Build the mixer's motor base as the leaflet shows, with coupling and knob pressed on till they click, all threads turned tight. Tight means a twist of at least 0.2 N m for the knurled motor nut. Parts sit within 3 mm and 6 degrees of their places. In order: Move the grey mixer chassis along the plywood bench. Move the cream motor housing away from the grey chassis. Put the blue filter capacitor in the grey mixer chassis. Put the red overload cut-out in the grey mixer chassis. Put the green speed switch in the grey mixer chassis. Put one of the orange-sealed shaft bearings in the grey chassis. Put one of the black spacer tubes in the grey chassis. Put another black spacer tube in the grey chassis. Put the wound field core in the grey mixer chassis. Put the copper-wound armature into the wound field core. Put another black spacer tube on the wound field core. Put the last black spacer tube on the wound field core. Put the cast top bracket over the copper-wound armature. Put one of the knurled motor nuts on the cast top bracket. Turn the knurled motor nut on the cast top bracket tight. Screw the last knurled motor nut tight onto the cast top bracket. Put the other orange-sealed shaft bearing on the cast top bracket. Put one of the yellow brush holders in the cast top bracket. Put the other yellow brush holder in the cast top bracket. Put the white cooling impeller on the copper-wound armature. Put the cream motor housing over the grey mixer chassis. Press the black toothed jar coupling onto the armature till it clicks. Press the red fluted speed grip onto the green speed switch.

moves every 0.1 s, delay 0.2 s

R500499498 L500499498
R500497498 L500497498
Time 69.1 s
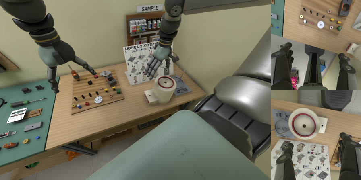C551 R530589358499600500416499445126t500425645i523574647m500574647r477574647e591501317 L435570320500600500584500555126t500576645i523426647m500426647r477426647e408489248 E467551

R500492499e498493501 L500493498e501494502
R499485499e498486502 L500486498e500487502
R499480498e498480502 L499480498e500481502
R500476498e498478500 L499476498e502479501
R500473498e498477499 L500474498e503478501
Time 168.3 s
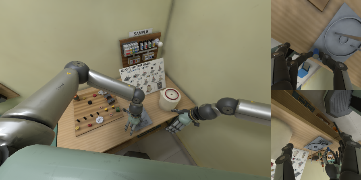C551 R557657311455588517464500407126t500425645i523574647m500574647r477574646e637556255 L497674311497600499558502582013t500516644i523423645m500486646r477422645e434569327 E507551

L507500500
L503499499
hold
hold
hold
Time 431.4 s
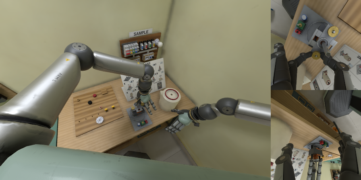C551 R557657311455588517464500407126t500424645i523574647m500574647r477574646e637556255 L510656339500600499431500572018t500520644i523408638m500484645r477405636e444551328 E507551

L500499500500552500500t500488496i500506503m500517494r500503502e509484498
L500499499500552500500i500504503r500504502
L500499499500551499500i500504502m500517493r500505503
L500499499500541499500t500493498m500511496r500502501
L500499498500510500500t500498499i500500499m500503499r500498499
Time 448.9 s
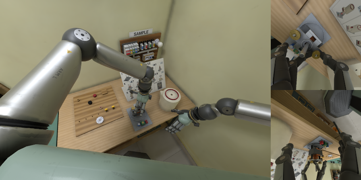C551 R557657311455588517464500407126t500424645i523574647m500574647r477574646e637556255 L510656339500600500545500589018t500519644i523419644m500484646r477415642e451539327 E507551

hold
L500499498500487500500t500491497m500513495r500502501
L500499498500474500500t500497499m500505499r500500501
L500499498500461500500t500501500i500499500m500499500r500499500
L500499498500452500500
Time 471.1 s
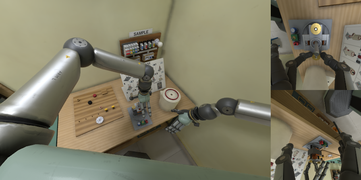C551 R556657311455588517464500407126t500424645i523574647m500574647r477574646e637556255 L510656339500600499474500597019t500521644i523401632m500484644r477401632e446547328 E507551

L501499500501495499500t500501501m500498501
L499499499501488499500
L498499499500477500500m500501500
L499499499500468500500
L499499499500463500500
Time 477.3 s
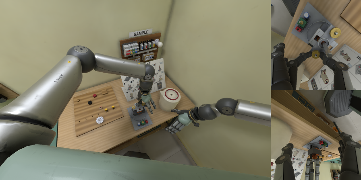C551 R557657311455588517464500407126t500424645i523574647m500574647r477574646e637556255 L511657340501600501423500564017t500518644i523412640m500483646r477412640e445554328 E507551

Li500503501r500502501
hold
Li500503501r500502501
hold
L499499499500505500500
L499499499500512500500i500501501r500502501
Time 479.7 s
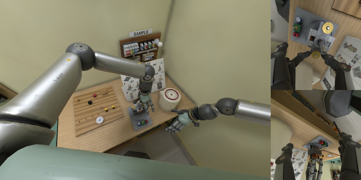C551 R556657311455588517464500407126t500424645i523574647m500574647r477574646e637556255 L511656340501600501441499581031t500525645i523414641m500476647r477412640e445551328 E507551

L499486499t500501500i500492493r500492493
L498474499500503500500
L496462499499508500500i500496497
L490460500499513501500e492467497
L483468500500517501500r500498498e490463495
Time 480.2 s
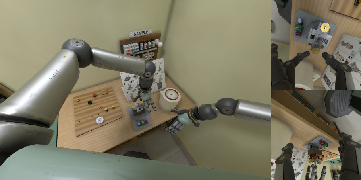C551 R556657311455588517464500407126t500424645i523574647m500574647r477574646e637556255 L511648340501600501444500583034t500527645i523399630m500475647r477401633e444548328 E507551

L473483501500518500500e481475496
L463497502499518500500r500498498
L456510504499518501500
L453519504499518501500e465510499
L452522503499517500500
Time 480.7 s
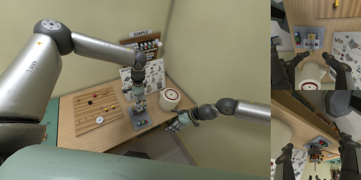C551 R556657311455588517464500407126t500424645i523574647m500574647r477574646e637556255 L498639342500600500473500596035t500527645i523397629m500475647r477404635e434534327 E507551

L451523503499517500500
L452522503500517500500
L452523504500516501500
L452523504500516501500r500495496
L452523504499517500500e468515490
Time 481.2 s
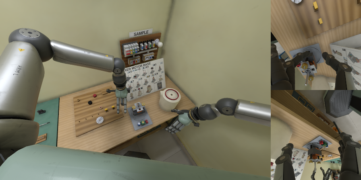C551 R557657311455588517464500407126t500424645i523574647m500574647r477574646e638556255 L472651344500600499505501600035t500527645i523397629m500475647r477405635e414539324 E507551

L452523503499517500500e466520488
L451523503500517500500r500496496e465525485
L452523504500517500500r500497497e466528483
L453522503499517500500r500497497e472524484
L457519503500515500500
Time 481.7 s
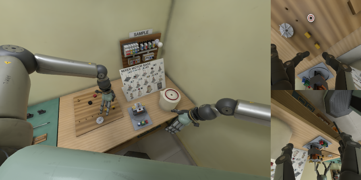C551 R557658311455588517464500407126t500424645i523574647m500574647r477574646e638556255 L446664347499600498536502593035t500527645i523397629m500475647r477400632e396548318 E507551

L464517503500513500500e484513488
L470514502500511501500e487513489
L476511501500508500500e492509494
L483507500500505500500
L490504500500503500500
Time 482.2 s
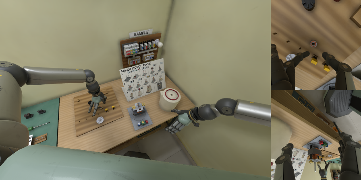C551 R557658311455588517464500407126t500424645i523574647m500574647r477574646e638557255 L426674349498600498558503582035t500527645i523397629m500475647r477401632e384558310 E507551

L496501500
L498501499
hold
hold
hold
hold
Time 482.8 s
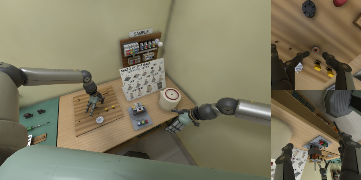C551 R557657311455588517464500407126t500424645i523574647m500574647r477574646e638556254 L422675349499600497561503579035t500527645i523397629m500475647r477401632e382558308 E507551

hold
L502499499
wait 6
L500500499
L499502499
L499504498
L499505498
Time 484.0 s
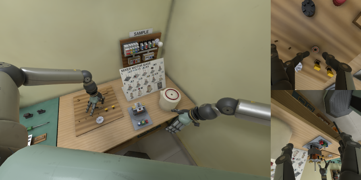C551 R557657311455588517464500407126t500424645i523574647m500574647r477574646e638556254 L423675349499600497561503579035t500527645i523397629m500475647r477401632e383558309 E507551

L500505499
L500504499
L499504498
L499505498501499500500
L499505498
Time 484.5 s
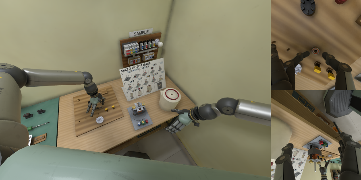C551 R557657311455588517464500407126t500424645i523574647m500574647r477574646e638556254 L423678349499600497561503579035t500527645i523397629m500475647r477401632e383559309 E507551

L499504498
L500504499
L500504499
L500504498
hold
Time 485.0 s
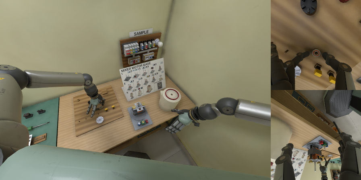C551 R557657311455588517464500407126t500424645i523574647m500574647r477574646e638556255 L422681349499600498560502580035t500527645i523397629m500475647r477401632e383561309 E507551

L499501499
L499501499
L500502499
hold
L500501499
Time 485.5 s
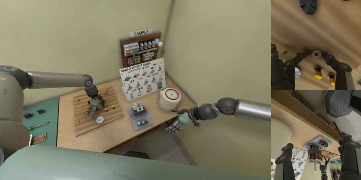C551 R557657311455588517464500407126t500424645i523574647m500574647r477574646e638556254 L422683348499600498560502580035t500527645i523397629m500475647r477401632e384562309 E507551

L500502499
L500499499
hold
hold
hold
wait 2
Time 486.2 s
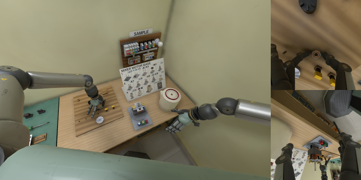C551 R557657311455588517464500407126t500424645i523574647m500574647r477574646e638556255 L422683349499600498560502580034t500527645i523397629m500475647r477401632e384562309 E507551

Lm500501500
Lt500496500m500505500
hold
Lt500496500m500505500
Lt500496500m500505500
Lt500496500m500505500
Lt500496500m500505500
Lt500499500m500504499r500497497
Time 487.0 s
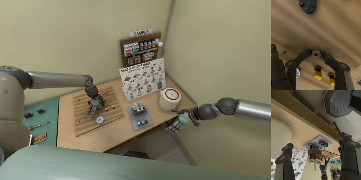C551 R557657311455588517464500407126t500424645i523574647m500574647r477574646e638556254 L422683349499600498560502580024t500523645i523397629m500480647r477401632e384562309 E507551

L499500499t500495498i500503503m500509496r500499499
Lt500491497i500506505m500515494r500502502
Lt500490496i500506505m500516493r500505504
L500495499t500489496i500506505r500506504
L500489498i500506505m500515494r500506504
L500485499i500506505r500506504
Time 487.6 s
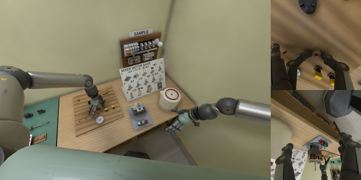C551 R557657311455588517464500407126t500424645i523574647m500574647r477574646e638556254 L422683348499600498560502580020t500521644i523403634m500483646r477405636e384562309 E507551

L500484499i500506504r500507504
L500487499r500507504
L500491499i500503502r500506503
Li500504502r500506503
hold
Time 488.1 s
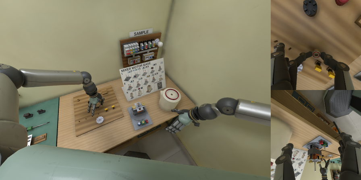C551 R557657311455588517464500407126t500424645i523574647m500574647r477574646e638556255 L422676348499600498560502580020t500521644i523411640m500483646r477415642e382559308 E507551

Li500503502r500505502
Li500504502
L500499499
L505496498
L513492497500499500500i500502501
L525486496500498500500
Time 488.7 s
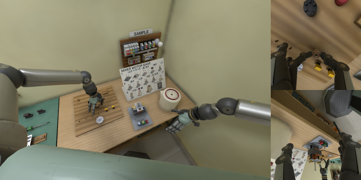C551 R557657311455588517464500407126t500424645i523574647m500574647r477574646e638556254 L422676348499600498560502580020t500521644i523418644m500483646r477422645e381558308 E507551

L536480494500497500500i500502501
L543477493500497501500
Re499501502 L545476493500497501500e524491517
L547475493500497500500e526489517
L546476493500497500500e527490518
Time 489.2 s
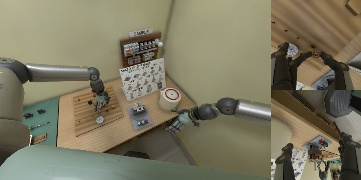C551 R557657311455588517464500407126t500424645i523574647m500574647r477574646e638556255 L440667346498600498556503583020t500521644i523420644m500483646r477422645e387556312 E507551

L544477492500497500500e528491516
L545475493500497499500
L545476492500497500500
L545476493500497500500e537482514
L545475493500497500500e539477512
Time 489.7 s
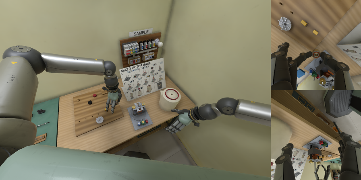C551 R557657311455588517464500407126t500424645i523574647m500574647r477574646e638556254 L464653342498600498551502586020t500521644i523420645m500483646r477422645e401550321 E507551

L545475493500497500500e539477509
L544477492500497500500e541479507
L542477493500497499500e539481504
L538480494500497499500e534486502
L532484494e531486500
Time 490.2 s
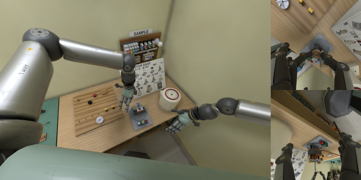C551 R557657311455588517464500407126t500424645i523574647m500574647r477574646e637557254 L489641339498600498546502589020t500521644i523420645m500483646r477422645e422540326 E507551

L524493496500498500500e528488499
L515505497500498500500
L507510498500498499500
L501508499
L498505499
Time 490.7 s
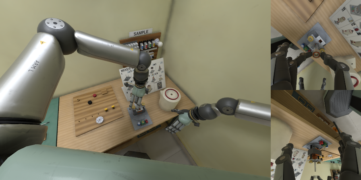C551 R556657311455588517464500407126t500424645i523574647m500574647r477574646e637556254 L503638337498600498543503590020t500521644i523420645m500483646r477422645e437533327 E507551

L498501499
hold
hold
hold
hold
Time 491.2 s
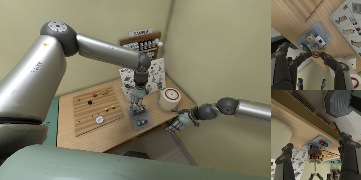C551 R557656311455588517464500407126t500424645i523574647m500574647r477574646e637556254 L503639337499600498542502591020t500521644i523420645m500483646r477422645e438535327 E507551

hold
L497499499
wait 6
L498500499
L498501500
L498502500
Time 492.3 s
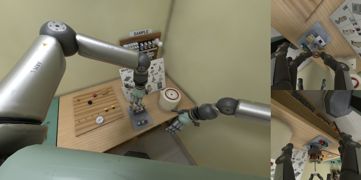C551 R557656311455588517464500407126t500424645i523574647m500574647r477574646e637556254 L503639337499600498542502591020t500521644i523420645m500483646r477422645e437535327 E507551

L498502500
L498503500
L498504499
L498505499499500500500
L499505499
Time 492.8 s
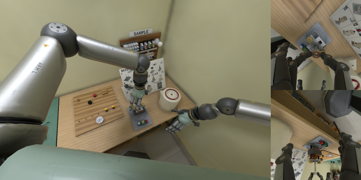C551 R557656311455588517464500407126t500424645i523574647m500574647r477574646e637556254 L502641337499600498542502591020t500521644i523420645m500483646r477422645e437536327 E507551

L499503499500500500500
L499499499
hold
hold
hold
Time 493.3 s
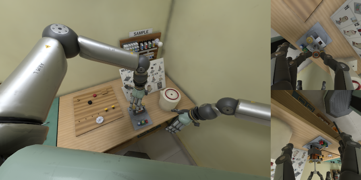C551 R557657311455588517464500407126t500424645i523574647m500574647r477574646e637556254 L502642338499600497542503591020t500520644i523420645m500483646r477422645e437537327 E507551

hold
hold
L498500498
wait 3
L499499499t500479492i500498499m500530486r500496498
Lt500479491m500530485
Lt500493498i500499500m500511497r500499500
Lt500501500i500501501m500499500r500502501
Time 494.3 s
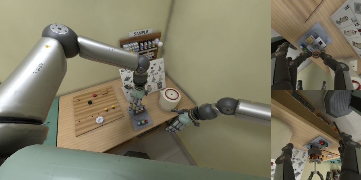C551 R557656311455588517464500407126t500424645i523574647m500574647r477574646e637556254 L502642337499600497542503591019t500520644i523419644m500483646r477421644e437537327 E507551

Lt500502500i500502501
Lm500499500r500502501
Lt500501500
Lt500503500m500498500
Lt500506500i500492496m500493499r500492496
Lt500506500i500487493r500486492
Lt500503500i500488492m500496500r500486492
L499498499i500491494r500487491
L499494499i500491493r500489492
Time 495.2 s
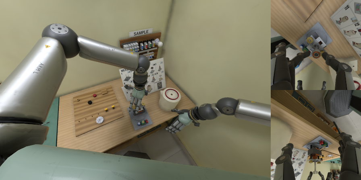C551 R557656311455588517464500407126t500424645i523574647m500574647r477574646e637556254 L502642337499600497542503591034t500527645i523411640m500475646r477413640e437537327 E507551

L499490498499500501500i500491492r500491493
L499490498498500501500i500495496
L500492498i500495495
Li500496496
L499498499i500496496r500499499
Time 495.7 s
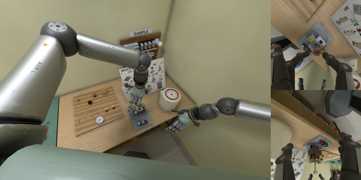C551 R557656311455588517464500407126t500424645i523574647m500574647r477574646e637556254 L502639337498600496542505591035t500528645i523402633m500475646r477399630e438535327 E507551

Lt500499500m500501500
Lt500496500m500505500
Lt500492500m500508500
Lt500490500m500504500
Lt500496500m500505500
Lt500496500m500504500
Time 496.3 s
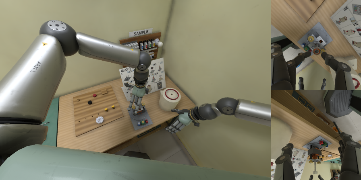C551 R557656311455588517464500407126t500424645i523574647m500574647r477574646e637556254 L502638337498600496542505591025t500523645i523402633m500480646r477398629e438535327 E507551

Lt500491497i500497497m500515495r500502502
Lt500500501i500496496m500501500r500499500
Lt500497500m500505499r500500501
Lt500502501m500495502r500500499
hold
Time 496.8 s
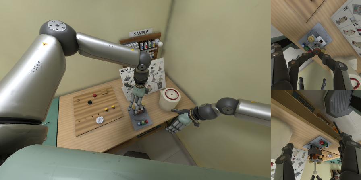C551 R557656311455588517464500407126t500424645i523574647m500574647r477574646e637556254 L502638337498600496542505591010t500516644i523402633m500488645r477397629e438535327 E507551

Lr500499499
Lm500498501
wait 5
L499502500
L499504500
L499504499
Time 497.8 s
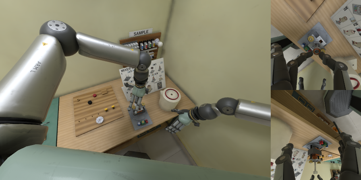C551 R557656311455588517464500407126t500424645i523574647m500574647r477574646e637556254 L502638337498600496542505591015t500517644i523402633m500484647r477397629e438535327 E507551

L499502499t500499501m500502500
L499502499t500498499m500506498r500501501
L499503499t500489496i500498498m500519492r500504503
L499503499t500493498i500499499m500511496r500505504
L499503499t500496499i500499499m500505499r500505504
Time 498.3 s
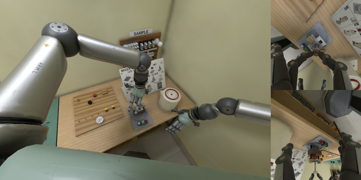C551 R557656311455588517464500407126t500424645i523574647m500574647r477574646e637556254 L502640337498600496542505591013t500516645i523402633m500486646r477398629e438536327 E507551

L498505499i500499499m500506498
L498507499t500495498i500499499m500507497r500504503
L498508499t500494498i500499499m500509497r500504503
L498509499t500493497i500499499m500510496r500505504
L498510499t500492497i500499499m500511496r500505503
